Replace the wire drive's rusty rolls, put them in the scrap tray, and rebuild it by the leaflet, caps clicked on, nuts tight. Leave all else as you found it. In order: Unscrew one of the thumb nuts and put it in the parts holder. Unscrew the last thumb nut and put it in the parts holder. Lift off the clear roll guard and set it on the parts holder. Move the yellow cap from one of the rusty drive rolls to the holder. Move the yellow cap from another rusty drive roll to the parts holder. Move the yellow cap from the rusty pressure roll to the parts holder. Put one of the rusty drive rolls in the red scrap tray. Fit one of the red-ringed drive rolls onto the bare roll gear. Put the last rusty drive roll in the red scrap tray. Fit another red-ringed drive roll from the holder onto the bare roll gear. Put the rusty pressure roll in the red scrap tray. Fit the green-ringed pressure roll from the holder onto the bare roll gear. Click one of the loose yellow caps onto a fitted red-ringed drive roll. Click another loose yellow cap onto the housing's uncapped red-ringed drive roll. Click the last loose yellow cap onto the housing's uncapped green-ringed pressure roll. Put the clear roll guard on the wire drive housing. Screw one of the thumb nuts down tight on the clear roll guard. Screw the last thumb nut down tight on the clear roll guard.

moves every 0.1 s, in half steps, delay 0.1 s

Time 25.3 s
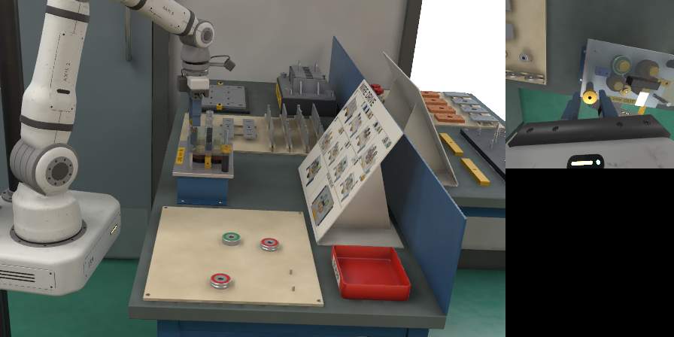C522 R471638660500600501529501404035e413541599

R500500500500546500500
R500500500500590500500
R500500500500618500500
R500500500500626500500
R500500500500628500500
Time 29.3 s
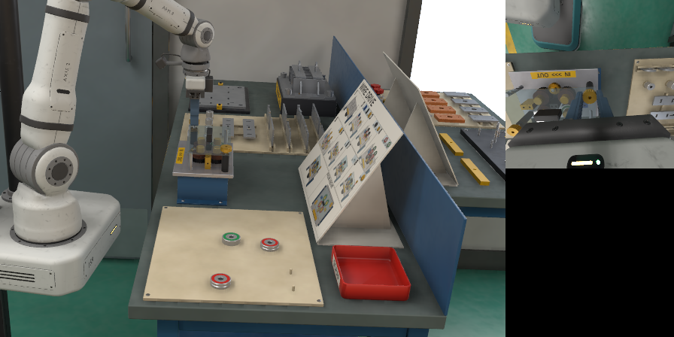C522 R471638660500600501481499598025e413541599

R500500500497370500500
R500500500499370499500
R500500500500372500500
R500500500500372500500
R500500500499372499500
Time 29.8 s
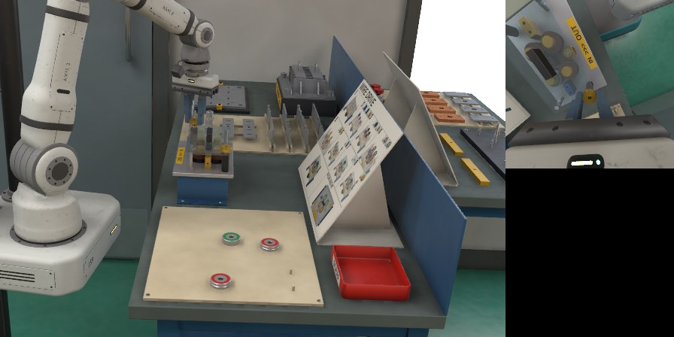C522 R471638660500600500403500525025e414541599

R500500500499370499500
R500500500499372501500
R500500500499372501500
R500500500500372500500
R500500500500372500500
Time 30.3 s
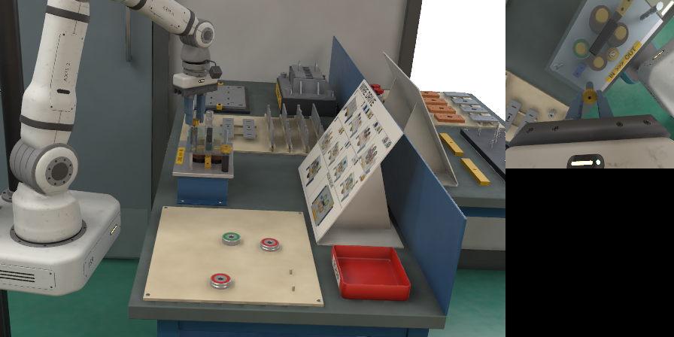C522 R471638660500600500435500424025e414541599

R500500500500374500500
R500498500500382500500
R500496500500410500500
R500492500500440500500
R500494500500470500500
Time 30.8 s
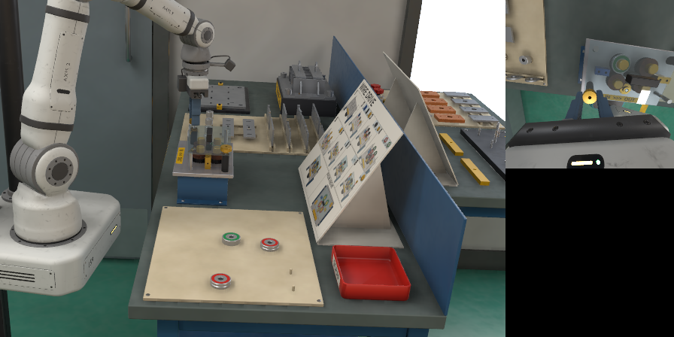C522 R471638660500600500531500405025e413541599

hold
hold
R500488500
R502476496499504499500
R505464485499518499500
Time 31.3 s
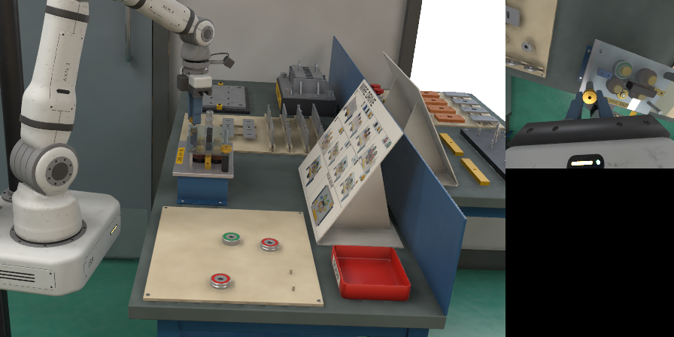C522 R471637660500600500543500410025e413541599

R511464468500538500500
R520474445500566500500
R526490426500590500500
R530498413500606500500
R530500407500612500500
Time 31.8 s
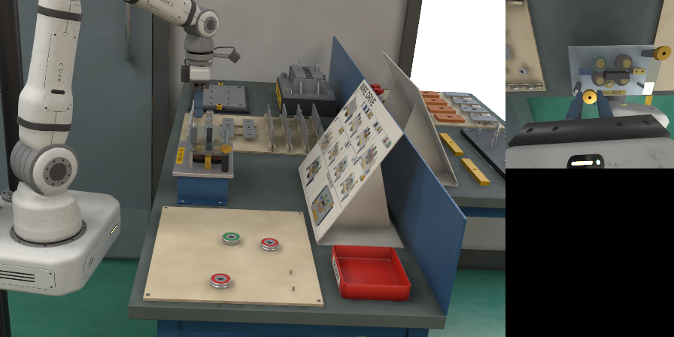C522 R475630650500600500501500400025e410540593

R532500406499616499500
R532500406499616499500
R533498405499616499500
R532500403500616500500
R532500406500616500500
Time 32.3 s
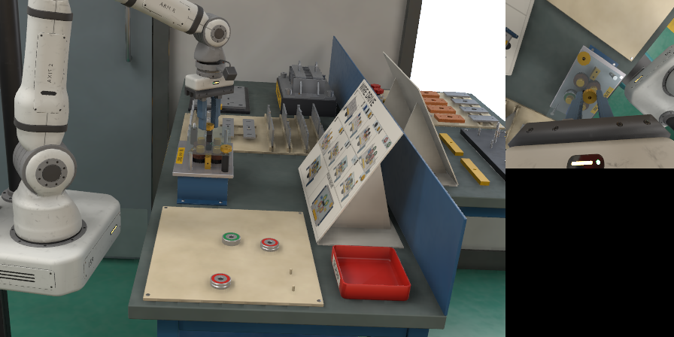C522 R482630627500600501416500445025e406539586

R532500406499616499500
R532500406497616500500
R533502405497616500500
R533512405500616500500
R533526405499614499500
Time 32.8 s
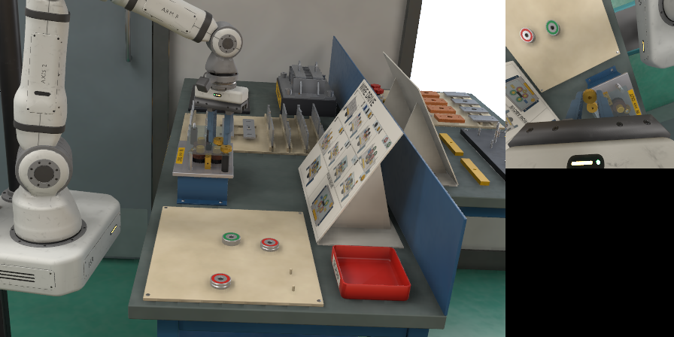C522 R490631603500600500409500542025e406539584

R530548410499608499500
R529570417499600499500
R523590434500580500500
R517602451500560500500
R511602471499538499500
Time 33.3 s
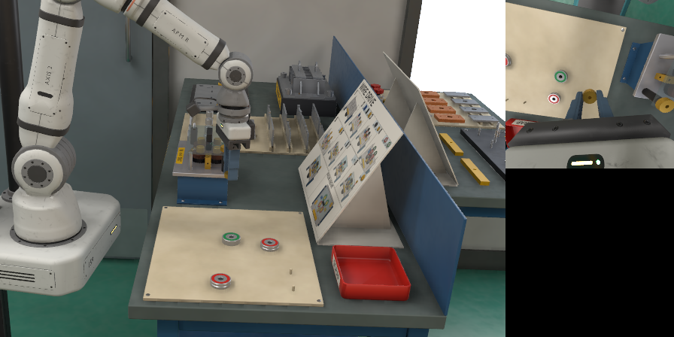C522 R497644581500600501477499597025e416540582

R506594483499522499500
R502574493
R501556499500504500500
R501536501
R500524500
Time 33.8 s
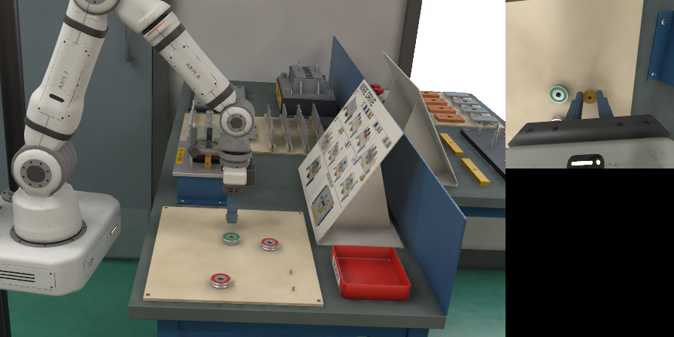C522 R499665577500600500496500600025e430544580

R500512500
hold
hold
R500504500500500500511
hold
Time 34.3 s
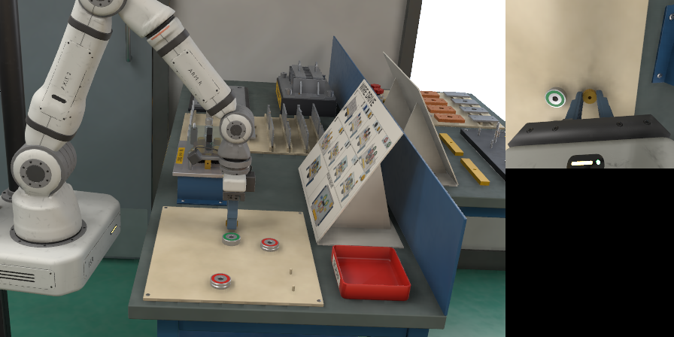C522 R499668577500600500497500600025e433545580

hold
hold
R497492500
R500480500
R500456503500504500500
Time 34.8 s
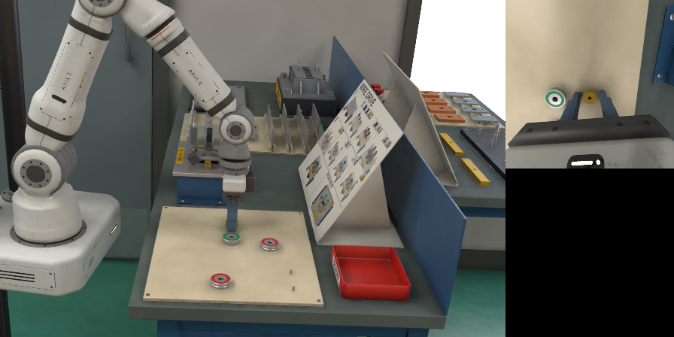C522 R499668577500600500497500600036e433545580

R500430508500514500500
R497408520500534500500
R495398535500562500500
R493406551500588500503
R491426563500606500500
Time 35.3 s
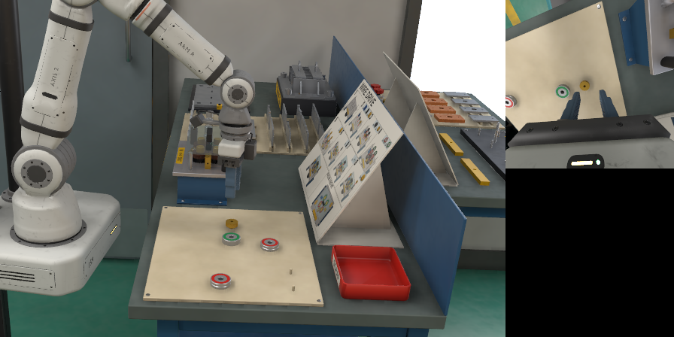C522 R498648582500600500527500596036e421541582

R491450569500616500500
R491466569500620500500
R490474570501622499500
R490478570501622499500
R491478569501620499500
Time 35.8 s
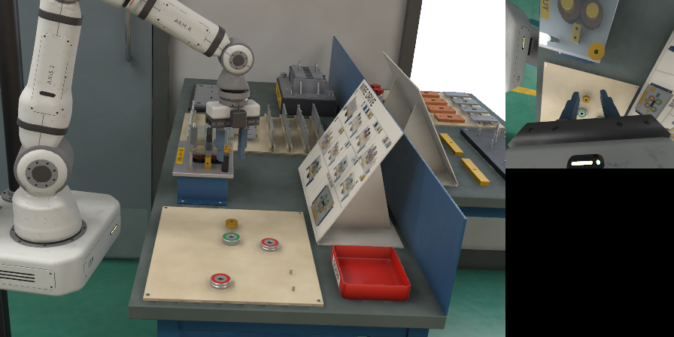C522 R496637599500600499596500527039e413540584

R493480568501618499500
R491482563501610499500
R492484555501596499500
R495490541503570500500
R497500523501542501500
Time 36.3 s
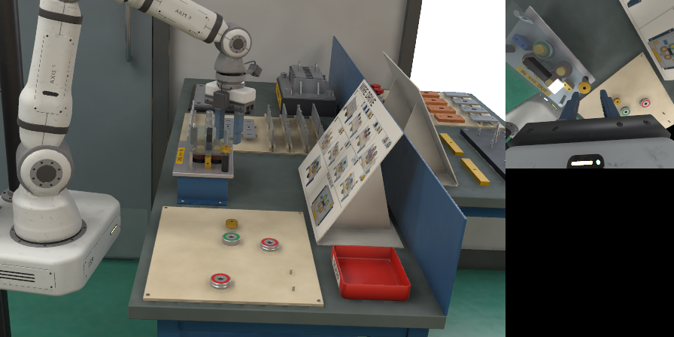C522 R494632615500600500579500439039e413540587

R498506510500520500500
R500506503500508500500
hold
R500500500
hold
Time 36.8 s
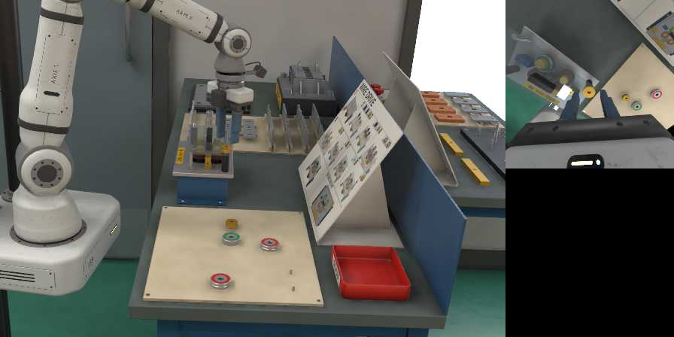C522 R494633617500600500570500428039e413540588

hold
R497512500
R497524500
R497532500
R499532499
R500520500
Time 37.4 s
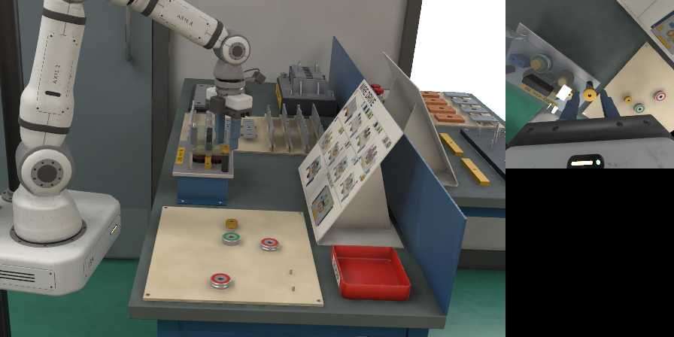C522 R493638617500600500570500429039e415540588

R500508500
hold
R499500499500500500461
hold
hold
hold
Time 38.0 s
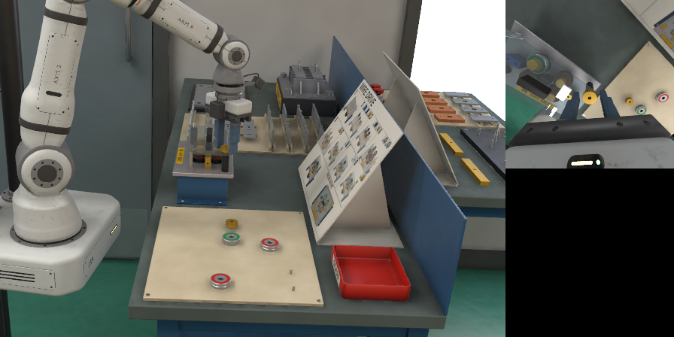C522 R493640617500600500570500429033e416540588

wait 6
R503498500
hold
hold
R503498500500454500500
R503498500500406500500
R503498500500378500500
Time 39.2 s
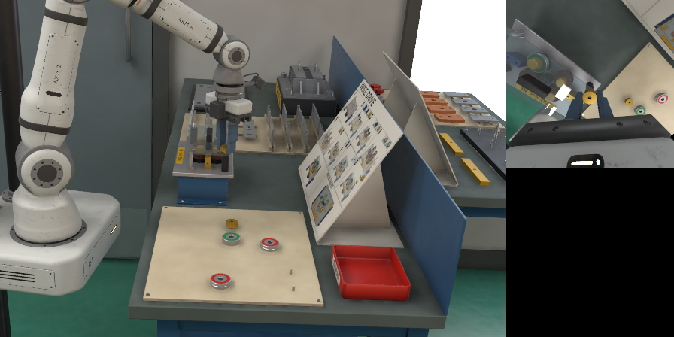C522 R493640617500600500577500436025e416540588

R503498500500372500500
R503498500500370500500
R503498500500370500500
R503498500499370501500
R503498500499370501500
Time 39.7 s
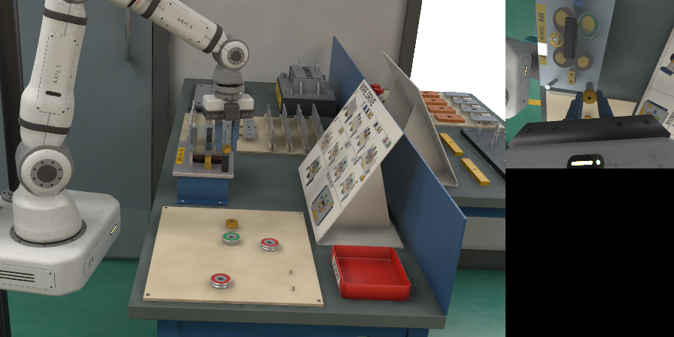C522 R493640617500600500592500538025e415540588

R503498500499370501500
R503498500499370501500
R503498500499370501500
R503498500499370501500
R503498500499370501500
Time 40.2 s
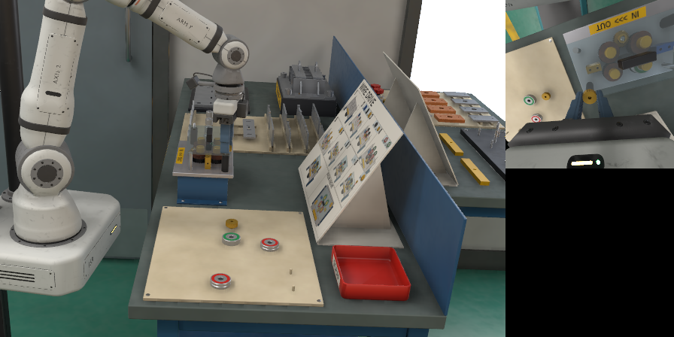C522 R493639617500600500506500600025e415540588

R503498500499370501500
R503498500500370500500
R503498500500370500500
R503498500500370500500
R503498500500370500500
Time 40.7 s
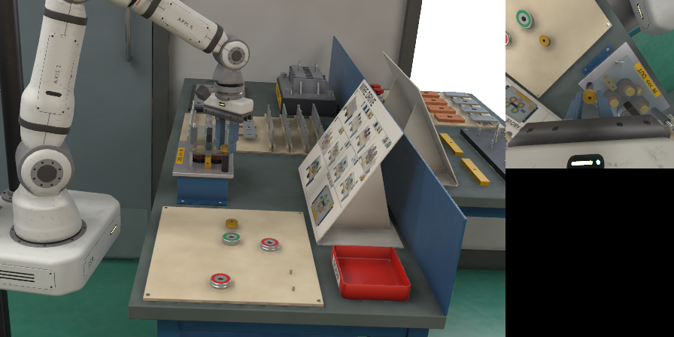C522 R493639617500600500412500548025e415540588

R503498500500370500500
R503498500500370500500
R503498500500370500500
R503498500499372501500
R503498500499374501500
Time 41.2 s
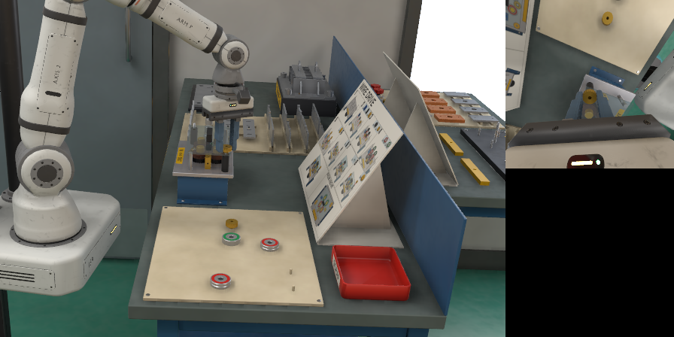C522 R493639617500600500419500442025e415540588

R503498500499384501510
R503498500500424500500
R503498500500468500500
hold
hold
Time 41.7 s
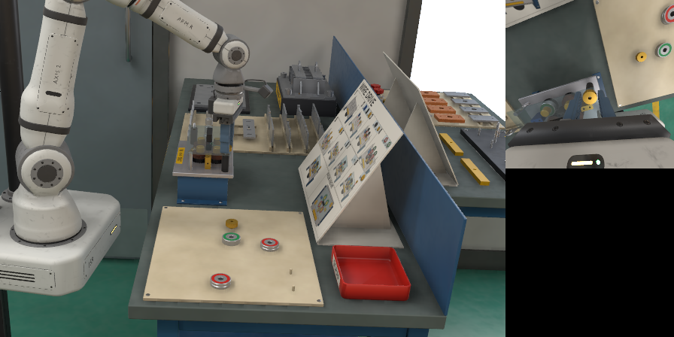C522 R494639617500600500482500402034e415540588

hold
R500500500500508500500
R500500500500546500500
R499500499500590500500
R499500499500618500500
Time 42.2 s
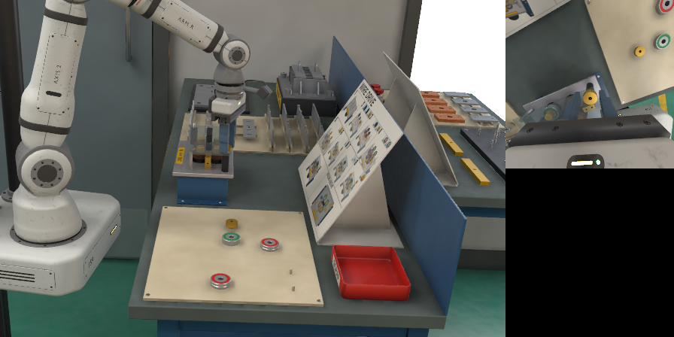C522 R494639617500600500463500407035e416540588

R500500500500626500500
R500500500500628500500
R500500500499628499500
R500500500499628499500
R500500500501628499500
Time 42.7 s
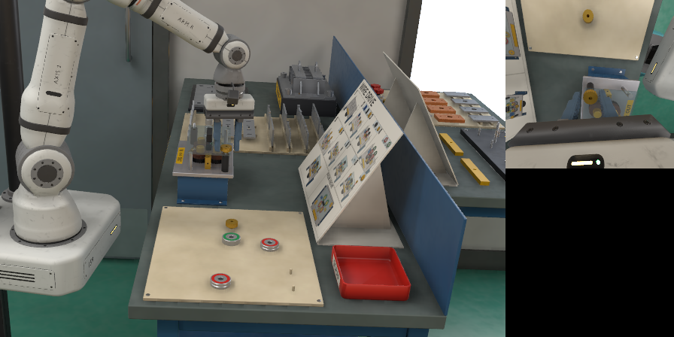C522 R494639617500600500400500491035e416540588

R500500500501628499500
R500500500500630500500
R499498501500630500500
R500500500500628500500
R499500499501628499500
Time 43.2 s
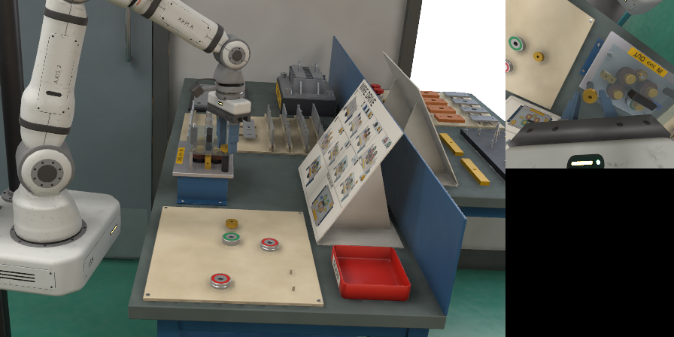C522 R494639617500600500449500586035e416540588

R500500500500628500500
R500500500500628500500
R500498500500628500500
R500500500500628497500
R500500500500628497500
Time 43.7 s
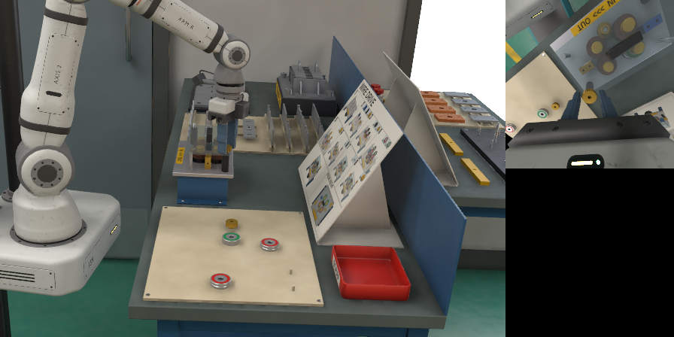C522 R493639617500600500555500584035e416540588

R500500500500628500500
R500498500500630500500
R500500500501630499500
R499500501501628499500
R500500500501624499500
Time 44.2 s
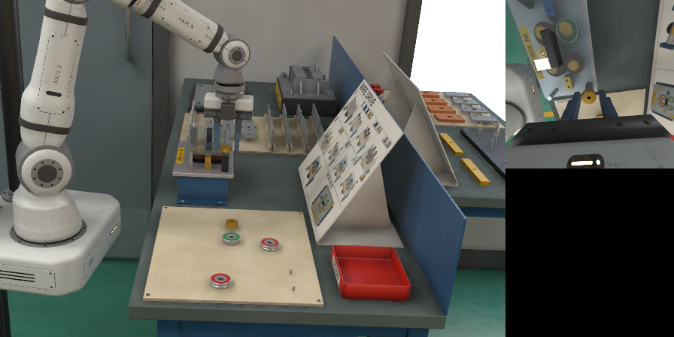C522 R493639617500600500599500486035e415540588

R500500500500614500465
R500500500500574500500
R500498500500530500500
hold
R501498499500492500500
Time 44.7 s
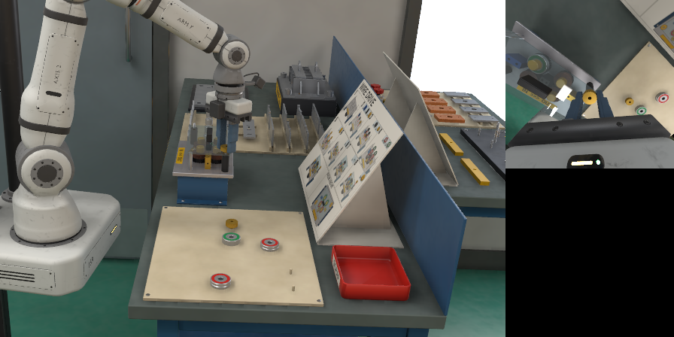C522 R493639617500600500570500429025e416540588

R501498499500454500500
R501498499500410500500
R501498499500380500500
R501498499500372500500
R501498499500370500500
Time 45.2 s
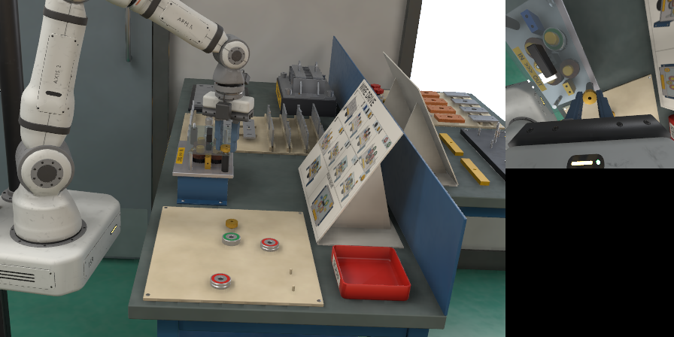C522 R493639617500600500599500483025e415540588

R501498499500370500500
R501498499499368501500
R501498499499368501500
R501498499499368501500
R503498500500370500500
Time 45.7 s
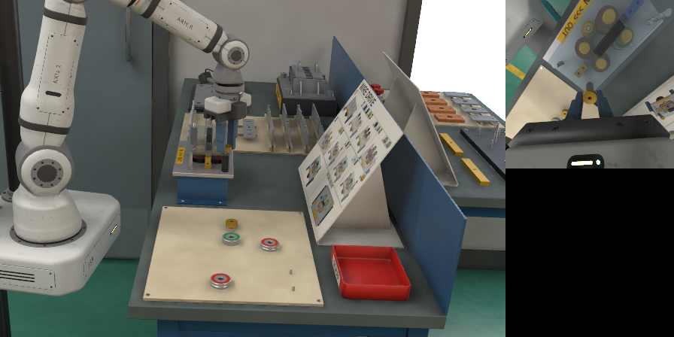C522 R493639617500600500558500581025e415540588

R503498500499370501500
R503498500499370501500
R503498500500368500500
R503498500500368500500
R503498500500368500500
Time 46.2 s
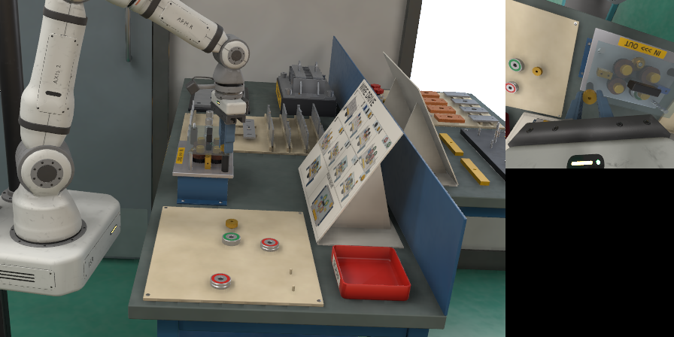C522 R493639617500600500452500588025e415540588

R503498500500370500500
R503498500500370500500
R503498500500370500500
R503498500500368500500
R503498500500368500500
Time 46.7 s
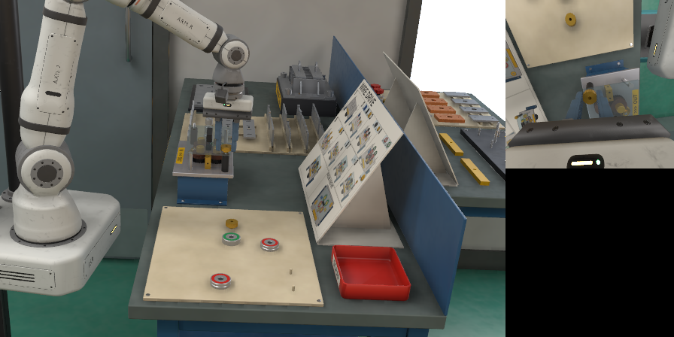C522 R493639617500600500400500495025e415540588

R503498500500368500500
R501498501499370501500
R501498501499372501500
R501498501499384501510
R500498500500424500500
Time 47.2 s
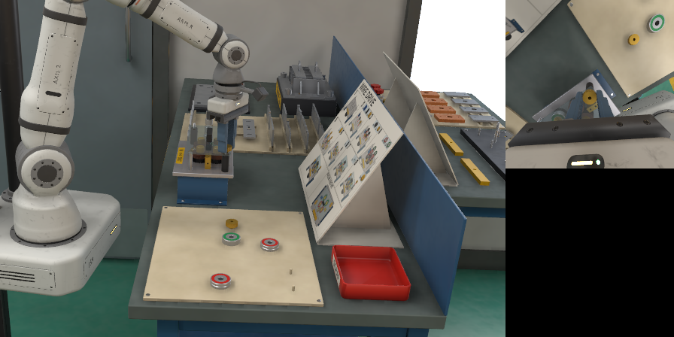C522 R493639617500600500460500408025e415540588

hold
hold
hold
hold
R500500500500546500500
R500500500500592500500
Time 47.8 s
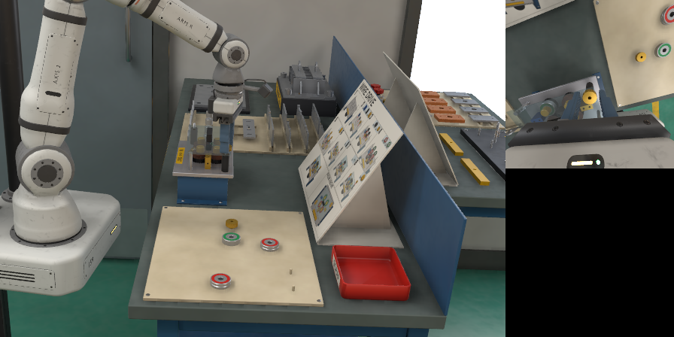C522 R493639617500600500482500402035e415540588

R500500500500620500500
R500500500500626500500
R500500500500628500500
R500500500500628500500
R500500500500628500500
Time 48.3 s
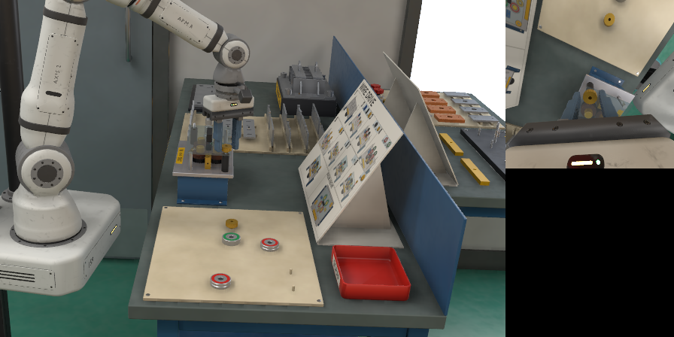C522 R493639617500600500409500458035e415540588

R500500500500630500500
R500500500499630499500
R500500500499628499500
R500500500501628499500
R500500500501628499500
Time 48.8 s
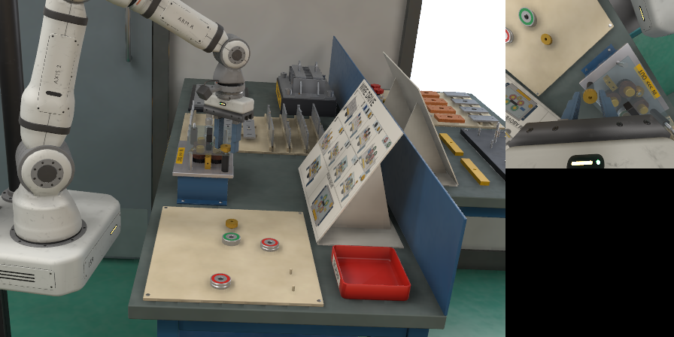C522 R493639617500600499423500564035e415540588

R500498500501628499500
R500498500500628500500
R500500500500630500500
R500500500500630500500
R500500500501628499500
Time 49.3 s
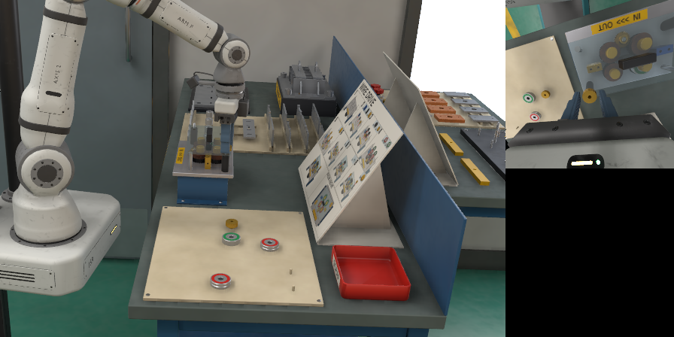C522 R494639617500600500525500597035e415540588

R499500499501628499500
R499500499500628500500
R500500500500628500500
R501500501499628499500
R500500500499628499500
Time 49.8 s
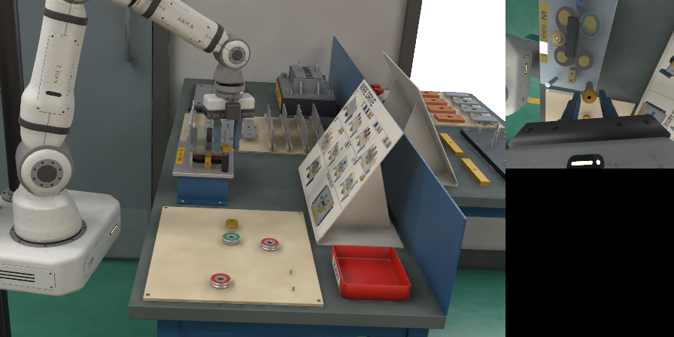C522 R494639617500600500598500520035e415540588

R500498500501626499500
R500498500501614499465
R500500500500574500500
R500500500500530500500
hold
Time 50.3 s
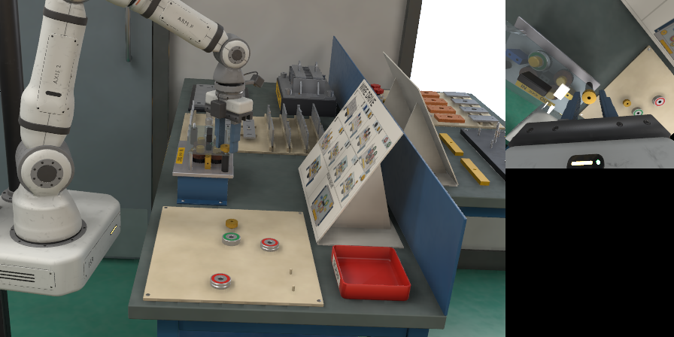C522 R494639617500600500572500430031e416540588

hold
hold
R500500497500492500500
R500500497500452500500
R500500497500410500500
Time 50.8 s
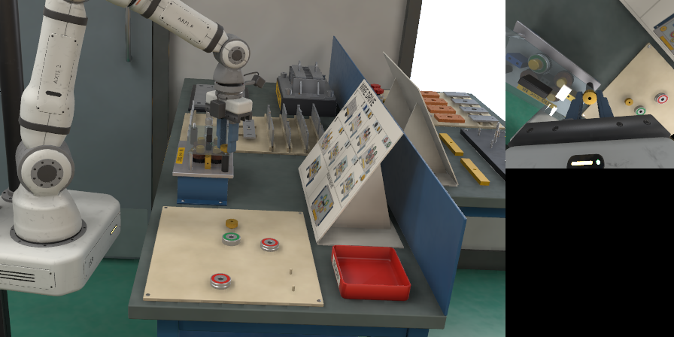C522 R493639617500600500573500431025e415540588

R500500497499382501500
R500500497499372501500
R501500499500368500500
R503500497500368500500
R503500497500370500500
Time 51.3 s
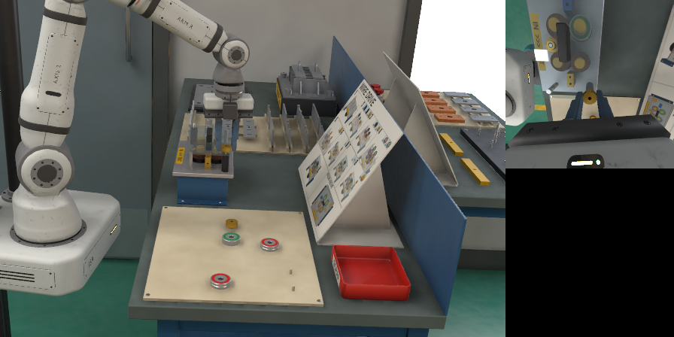C522 R493639617500600500596500527025e415540588

R503500497499370501500
R503500497499370501500
R504500499500368500500
R504500499500368500500
R504500499500368500500
